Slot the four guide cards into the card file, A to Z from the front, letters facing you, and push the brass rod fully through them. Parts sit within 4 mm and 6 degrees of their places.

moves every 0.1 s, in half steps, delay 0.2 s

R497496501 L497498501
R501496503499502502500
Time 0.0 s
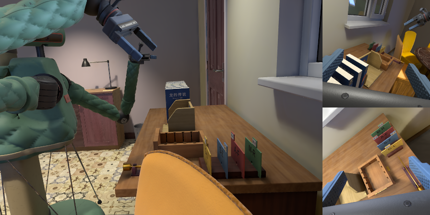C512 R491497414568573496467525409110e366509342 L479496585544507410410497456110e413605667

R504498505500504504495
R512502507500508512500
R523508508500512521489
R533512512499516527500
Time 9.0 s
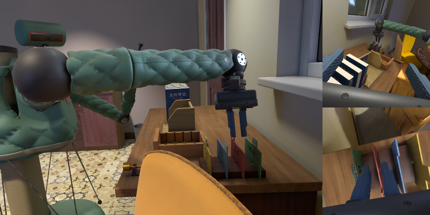C512 R552563396498593465400500504019e438508362 L478496586544507410410497456110e413605667

R496534502e515518506
R496518502
R499504502
hold
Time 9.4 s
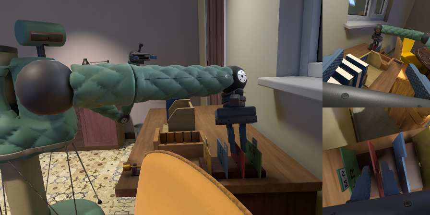C512 R552573397498593465400500504019e438513361 L479495586544507410410497456110e413605667

hold
R497496501500500500481
hold
hold
hold
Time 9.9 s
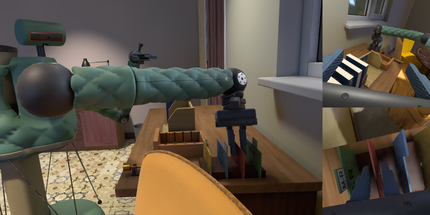C512 R552574397498594465400500504019e438513361 L479496586544507410410497456110e413605667

hold
hold
R497484501
R497468501
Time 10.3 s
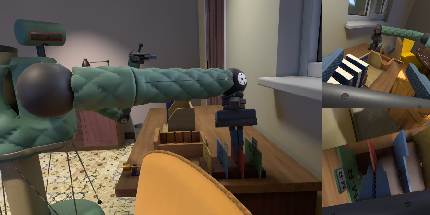C512 R552574397498594465400500504002e438513361 L479496585544507410410497456110e413605667

R496442502
R494424503
R488406509
R478400518500500500500
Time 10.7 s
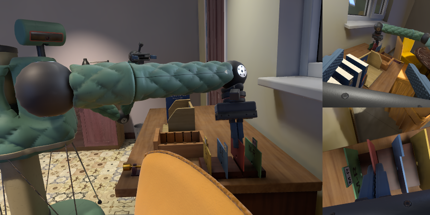C512 R552564397499594465400500504002e438512361 L479496585544507410410497456110e413605667

R462406531e498478503
R445424544
R431446557
R423468562
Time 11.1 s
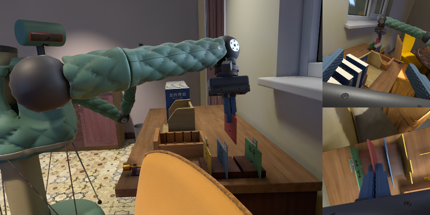C512 R543544404499594465400501504002e435509360 L479496586544507410410497456110e414605667

R417486565
R415494569
R415498569e493500496
R415498569
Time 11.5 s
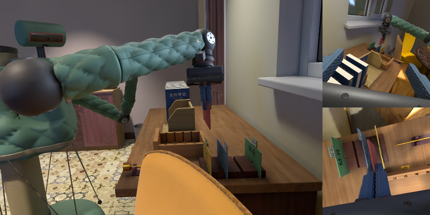C512 R529542416499593464400501504002e431511358 L479496585544507410410497456110e414605667

R416498570
R414506570
R420520567e503496502
R426538561e503496502
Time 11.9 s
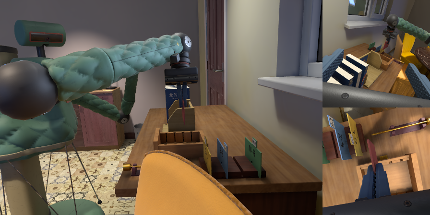C512 R512542430499593464400501504002e429512356 L478496586544507410410497456110e413605667

R444554546
R463564529
R479556516
R492536507
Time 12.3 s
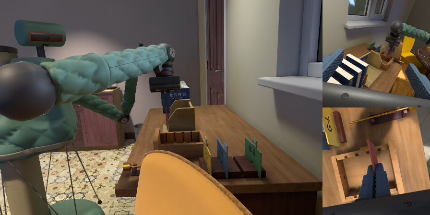C512 R500555440499593464400500504002e429513356 L479496586544507410410497456110e414605667

R495514504
R496502502
hold
hold
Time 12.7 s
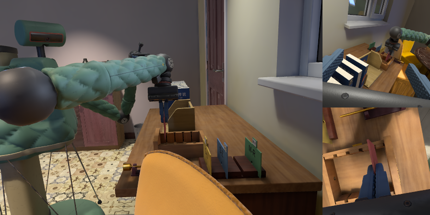C512 R499558440499594465400500504002e429515356 L479496586544507410410497456110e414605667

R498504499
R500512500
R499518502501500498500
R499522502
R497528501
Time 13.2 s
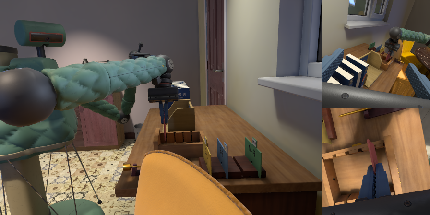C512 R499560440499594465400500504002e428515356 L479496585544507410410497456110e414605667

R497532501
R497534501
R497534501
R497528501
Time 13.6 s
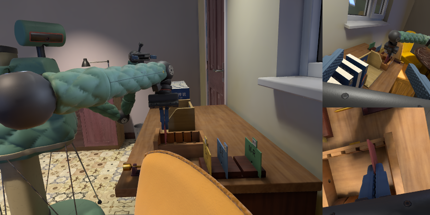C512 R499568440499594465400501504002e428517355 L479496586544507410410497456110e414605667

R497518501
hold
hold
R499496502
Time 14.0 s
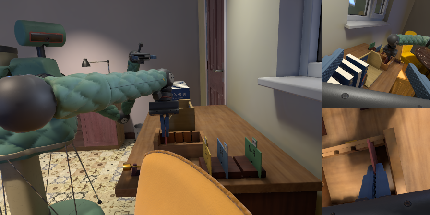C512 R499573440499594465400501504002e428518355 L479496585544507410410497456110e413605667

hold
hold
hold
R497496501500500500517
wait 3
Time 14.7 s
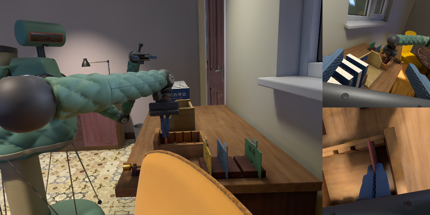C512 R499573440499594465400501504017e428518355 L479496586544507410410497456110e413605667

R497490501
R497480501e509486508
R497458501
R497432501
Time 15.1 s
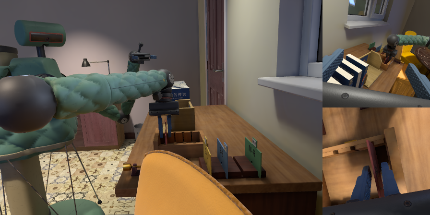C512 R499572440499594465400500504019e428518355 L479496585544507410410497456110e413605667

R506422490
R522426469
R539446444502500501500
R552474426503500499500
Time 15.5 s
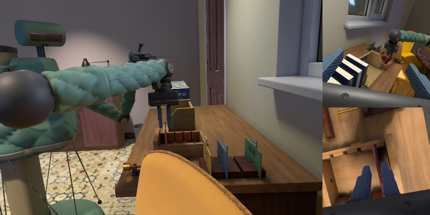C512 R502557437499594465400501504019e427516355 L478496586544507410410497456110e413605667

R557494417503500499500
R558502414
R559504416
R560506415501500498500
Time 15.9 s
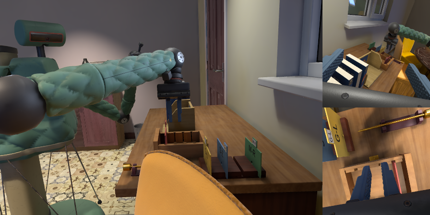C512 R513555421499595468400500504019e423520353 L479496585544507410410497456110e413605667

R557506420
R552504426501500498500
R541502440e509490505
R527500460500500500500
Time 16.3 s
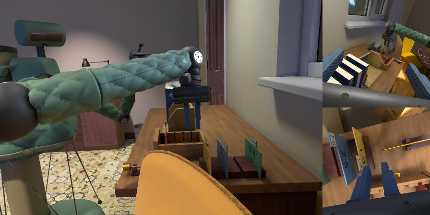C512 R524557405499595469400500504019e421521352 L479496586544507410410497456110e413605667

R514498480
hold
hold
hold
